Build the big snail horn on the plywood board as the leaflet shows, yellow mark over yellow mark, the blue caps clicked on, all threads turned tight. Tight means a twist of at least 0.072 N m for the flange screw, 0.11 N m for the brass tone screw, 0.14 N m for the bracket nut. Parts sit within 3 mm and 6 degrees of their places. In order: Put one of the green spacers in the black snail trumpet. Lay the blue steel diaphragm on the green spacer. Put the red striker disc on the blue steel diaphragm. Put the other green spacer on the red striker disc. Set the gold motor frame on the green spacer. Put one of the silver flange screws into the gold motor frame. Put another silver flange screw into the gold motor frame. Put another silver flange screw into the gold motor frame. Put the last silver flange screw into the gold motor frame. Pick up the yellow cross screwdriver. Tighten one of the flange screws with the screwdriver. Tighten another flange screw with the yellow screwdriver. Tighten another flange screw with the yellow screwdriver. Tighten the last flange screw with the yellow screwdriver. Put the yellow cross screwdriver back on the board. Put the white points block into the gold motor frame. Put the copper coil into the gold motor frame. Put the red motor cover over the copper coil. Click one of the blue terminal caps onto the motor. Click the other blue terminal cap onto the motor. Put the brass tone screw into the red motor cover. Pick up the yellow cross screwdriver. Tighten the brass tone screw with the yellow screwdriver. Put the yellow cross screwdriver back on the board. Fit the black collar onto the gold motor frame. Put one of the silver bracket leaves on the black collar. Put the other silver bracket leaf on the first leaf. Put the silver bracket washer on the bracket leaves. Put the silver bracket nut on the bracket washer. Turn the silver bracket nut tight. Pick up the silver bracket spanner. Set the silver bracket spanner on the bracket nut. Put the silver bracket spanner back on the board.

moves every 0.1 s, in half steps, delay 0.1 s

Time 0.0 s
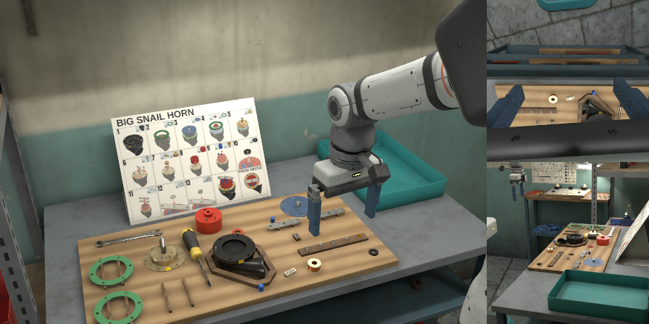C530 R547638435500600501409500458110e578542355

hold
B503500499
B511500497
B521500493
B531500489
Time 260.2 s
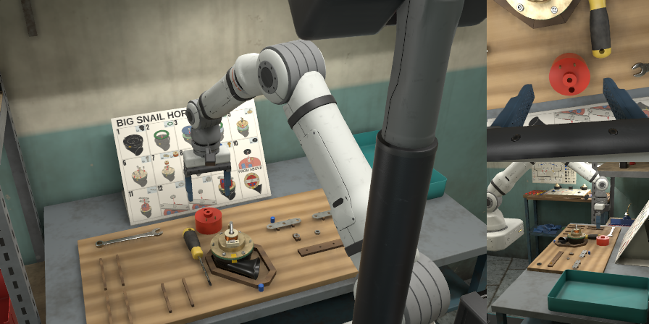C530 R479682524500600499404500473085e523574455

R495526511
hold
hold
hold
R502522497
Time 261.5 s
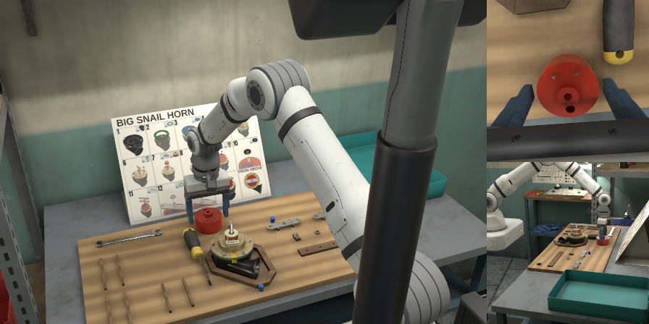C530 R479701526500600500405500470085e518585463

R500498500501500498495
hold
R500500500500500500500
hold
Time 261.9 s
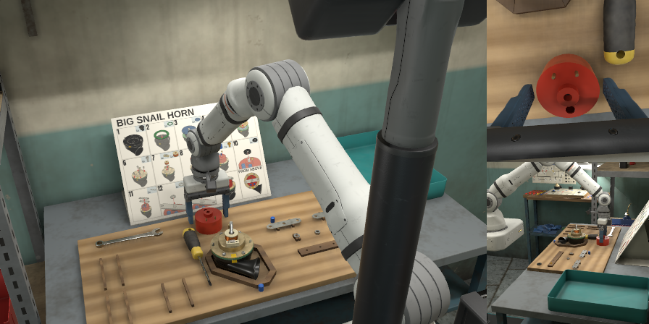C530 R478701526500600500405500470085e518585463

R503500499500500500495
R500498500500500500500
R500498500500500500495
hold
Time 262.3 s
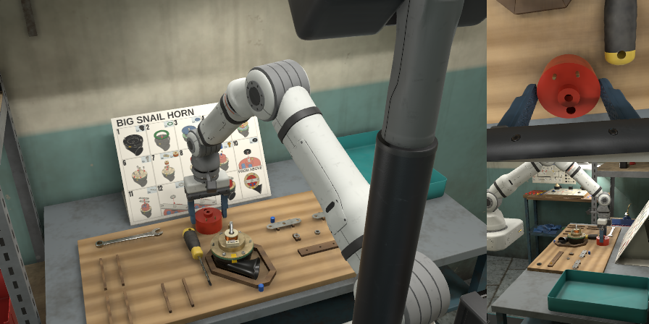C530 R479701526500600500405500470075e518585463

R501500498500500500495
hold
hold
R500500500
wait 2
R500488500
R500476500
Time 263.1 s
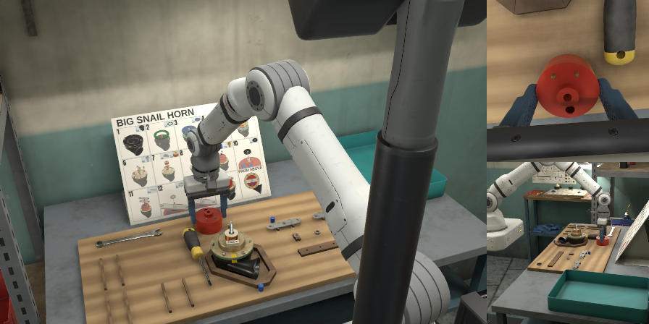C530 R479701526500600500405500470072e518585463

R500452500
R502432497
R508410481500504500500
R519398460500508500500
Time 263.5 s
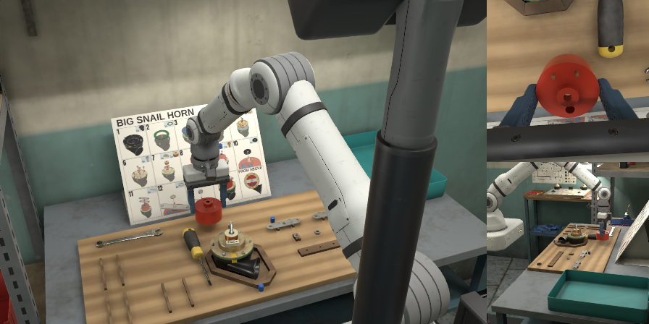C530 R479690525500600500405500470072e520581461

R532402430500512500500
R544414407500516500500
R549426396498520499500
R548430398498520499500
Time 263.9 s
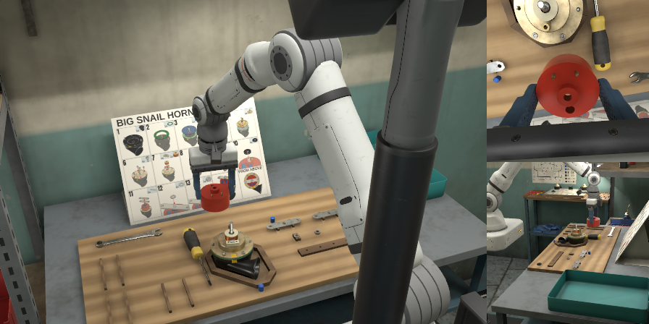C530 R486672511500600501402500479072e527565447

R544454404498518499500
R538482417498514499500
R524518449498508499500
R510540481
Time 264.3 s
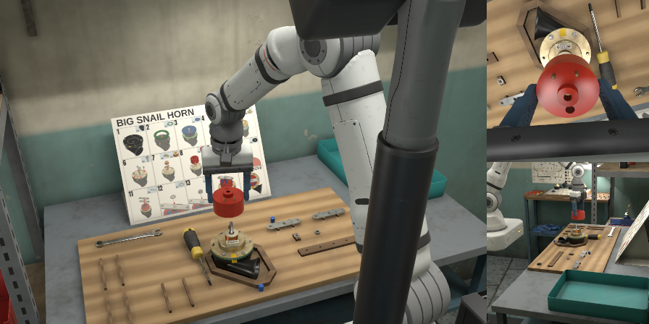C530 R494664493500600501400500490072e537553431

R501536498
hold
hold
hold
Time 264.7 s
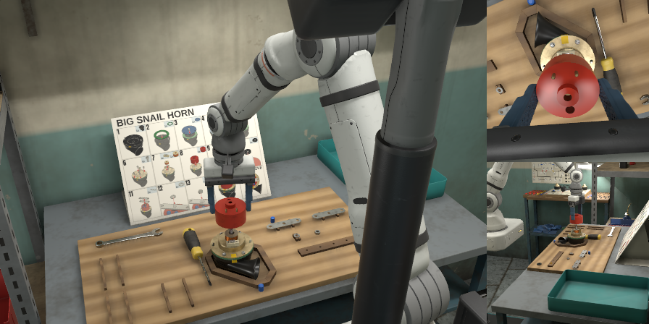C530 R495670492500600500400500491072e536554432

hold
R501508503
R502516501498502499500
R502522501
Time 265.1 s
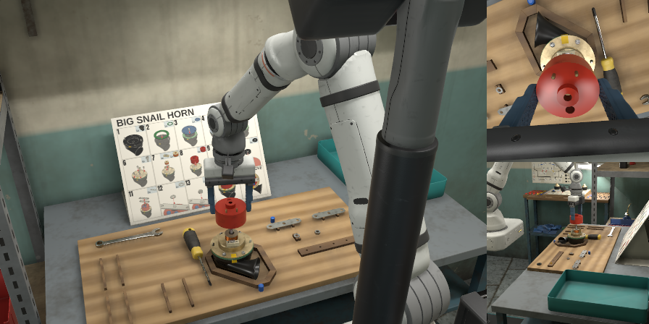C530 R495671492500600500400500491072e536554432

R499524502
R500526500
R500530500
R500534500
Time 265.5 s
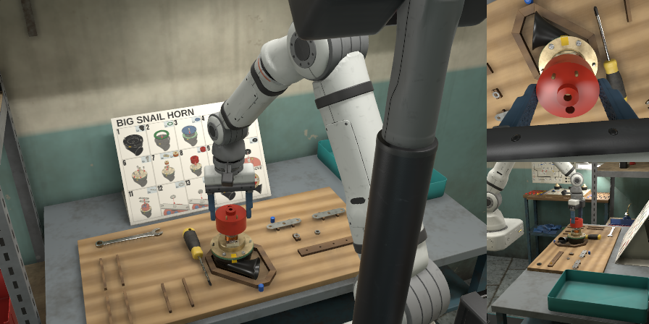C530 R495676492501600499400501492072e534555435

R501534498
R501534498
R501534498
R500534500
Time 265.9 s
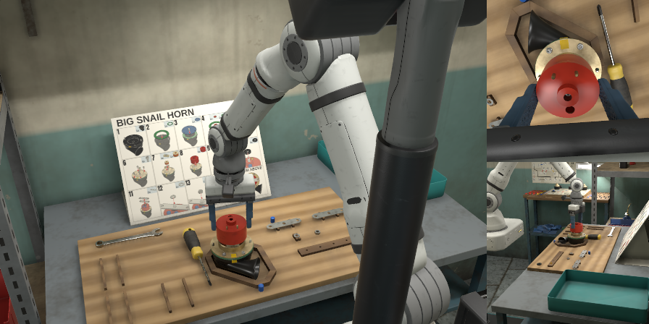C530 R495683492501600499400501492072e532558438

R500530500
R500518500
hold
hold
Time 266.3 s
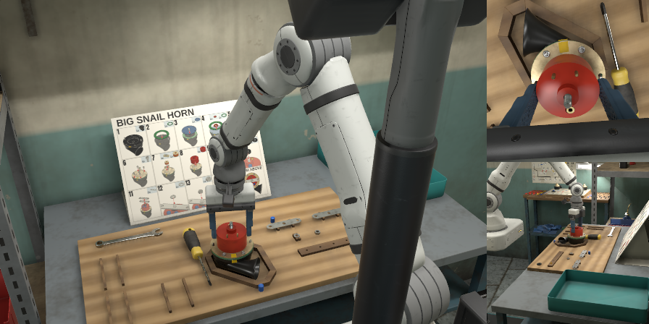C530 R495688492501600499400501492072e529560441

R500500500500500500510
R500500500500500500505
hold
hold
hold
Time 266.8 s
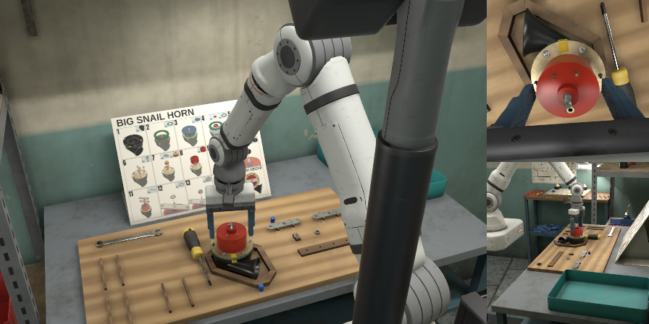C530 R495688492501600499400500492082e529560441

hold
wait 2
R500482500
R500460500
R500432500
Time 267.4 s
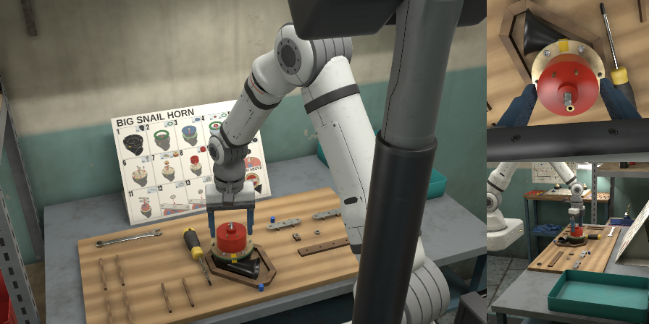C530 R495686492501600499400501492077e530560441

R504420493500498500495
R523440462500492500500
R546478427500486500500
R560518401500480500500
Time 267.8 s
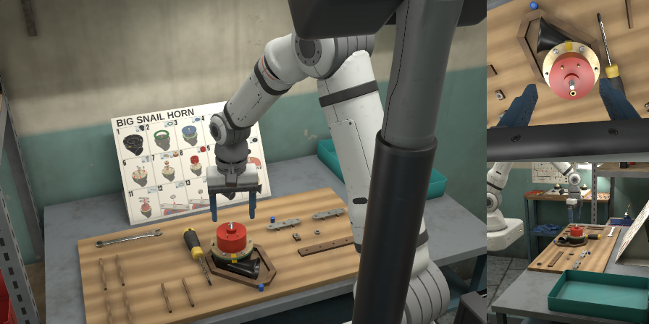C530 R497674488500600500401500488072e536554432

R564546396502478501495
R558572409500482500500
R545586429500486500495
R525584462
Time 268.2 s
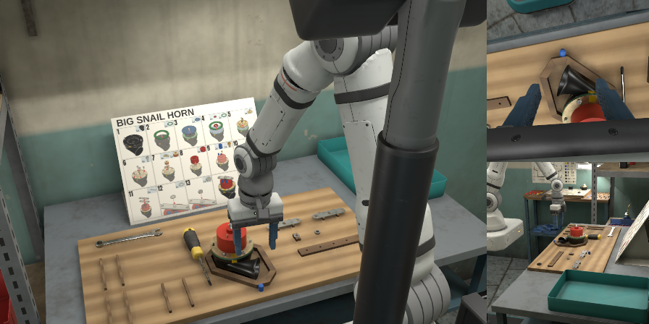C530 R509684468500600500403500475063e541549424

R510568485500496500495
R502538497
R500514500500500500495
hold
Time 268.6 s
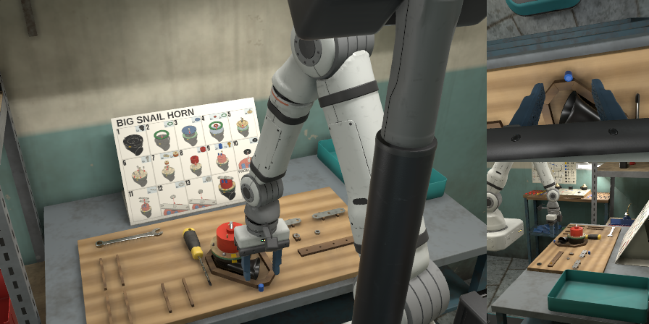C530 R511696465500600500404500472053e535554431

R500500500500500500495
hold
R500500500500500500495
R500498500
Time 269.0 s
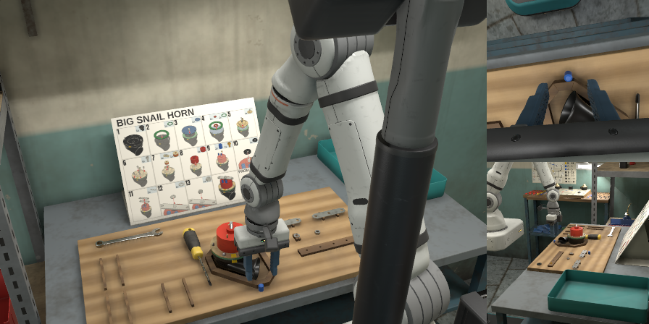C530 R511696465500600500404500472043e535554432

R500498500500500500495
hold
R500500500500500500488
hold
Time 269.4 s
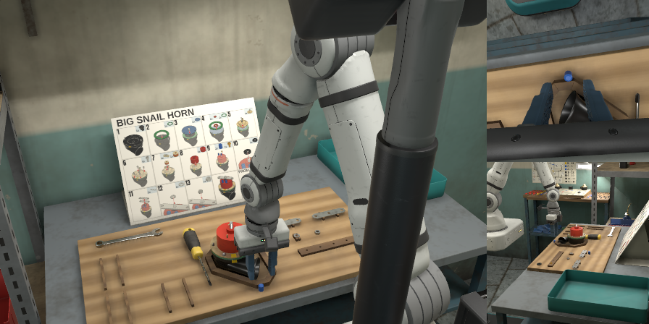C530 R511696465500600500404500472033e535554431

R500502500
R501518496500508500500
R502540489500514500500
R502550489498514499500
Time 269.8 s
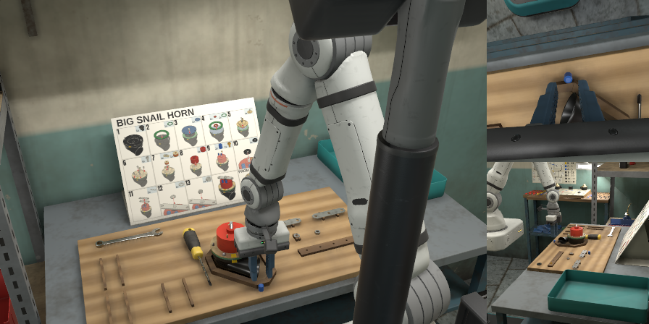C530 R511698464500600500403500476025e534554432

R502544494500508500500
R499526497500504500500
hold
R500502500
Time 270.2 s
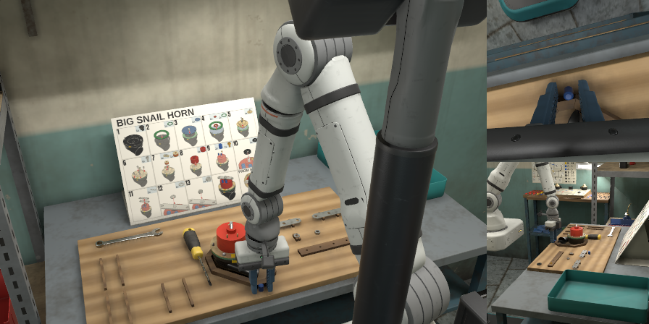C530 R511706463500600500402500481025e529559439

R500500500500500500475
hold
hold
hold
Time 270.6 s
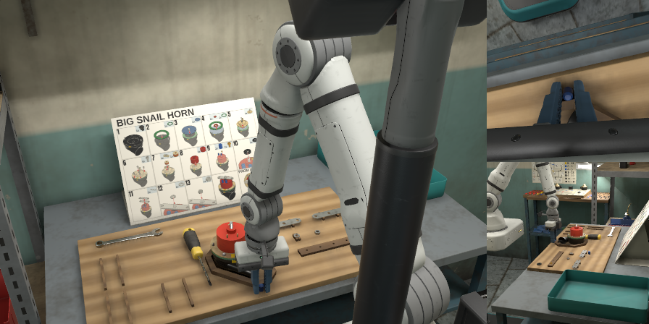C530 R511706463500600500402500481012e529559439

hold
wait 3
R500486500
R500470500
R500444500
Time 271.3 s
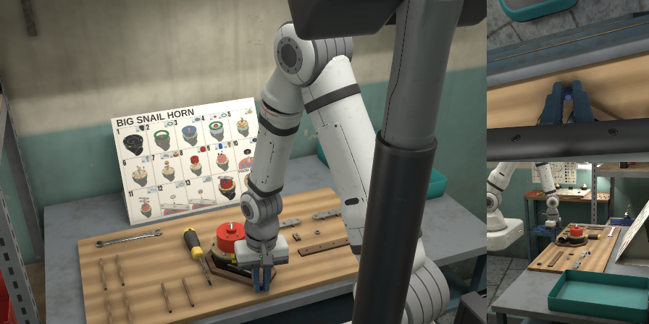C530 R511704463500600500402500481011e529559438

R498426506
R481414533
R463414564500502500500
R446422589
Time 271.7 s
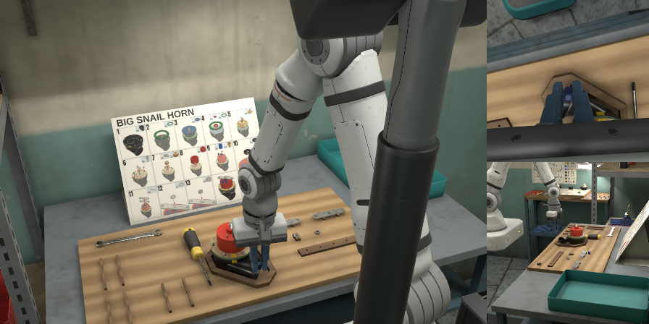C530 R509689467500600500402500481011e537552429

R444436592500502500500
R455466571500502500500
R472494546
R487508520
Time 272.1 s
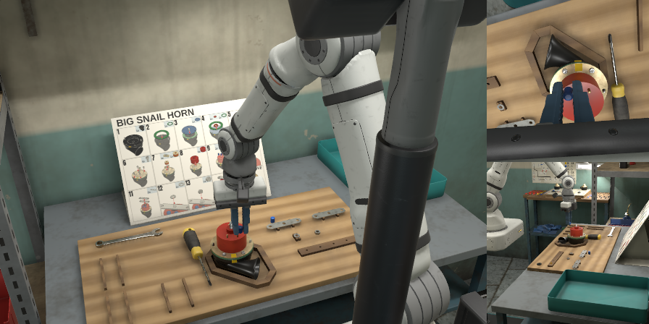C530 R500679483500600500401500483011e537552430

hold
hold
hold
hold
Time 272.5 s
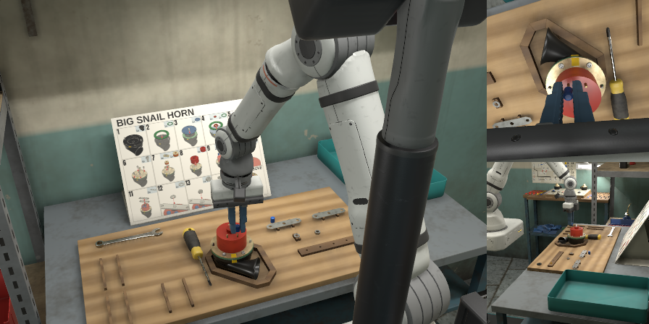C530 R499680485500600500401500483011e535554432

R500506500498500499500
R500514500497500498500
R499518502
R499516502
R500512500
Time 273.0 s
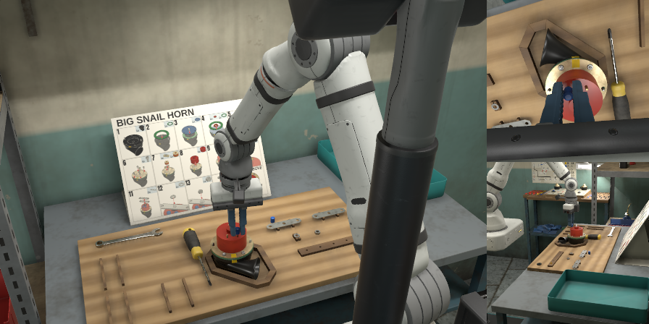C530 R498682485501600499401501483011e534555434

R501514498
R500516500
R500514500
R500514500
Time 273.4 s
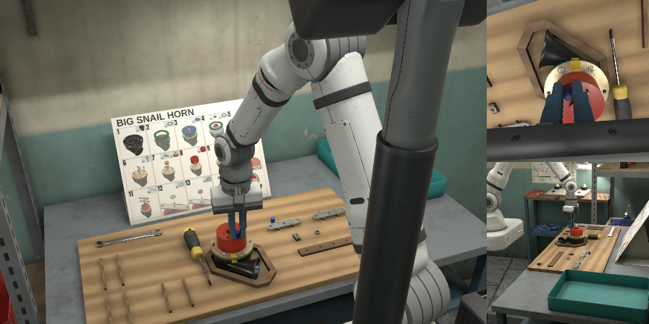C530 R498684485501600499401501483011e533556435

hold
hold
R500510500
R500508500
R500502500
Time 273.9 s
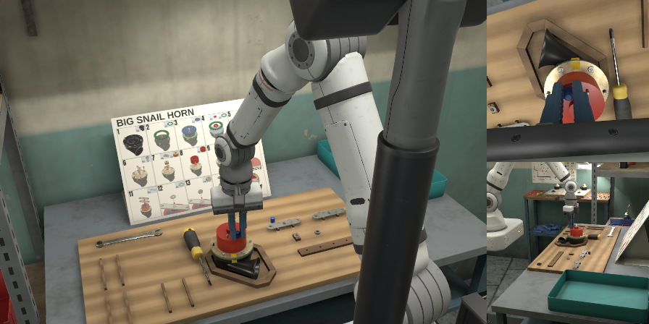C530 R498684485501600499401501483011e533556435

R500498500
R500496500
hold
hold
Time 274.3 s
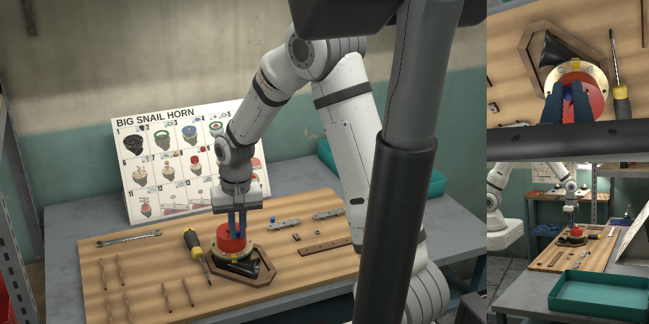C530 R498684485501600499401501483011e533556435

hold
R500502500
R500504500500500500510
R500502500500500500506
hold
